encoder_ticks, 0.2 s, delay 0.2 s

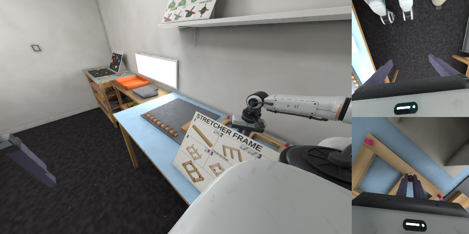R joints 77 119 -93 110 -89 75 -127, 200 -589 882, 0 0 -100, 89 46 0, 17. L joints 111 31 -88 99 -70 100 -110, 426 113 1087, 0 0 -100, 0 100 0, 128. Torso joints 367. Base. Head -45 35. Camera 133 -62 1353, 58 -58 -57, -71 -71 0
2922,3405,992,3301,1036,2896,606,17,3305,2401,1051,3177,1247,3182,799,128,367,0,0,2048,1537,2446

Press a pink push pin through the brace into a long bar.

2920,3403,987,3300,1034,2889,606,0,3305,2401,1051,3177,1247,3182,799,128,367,0,0,2048,1537,2446
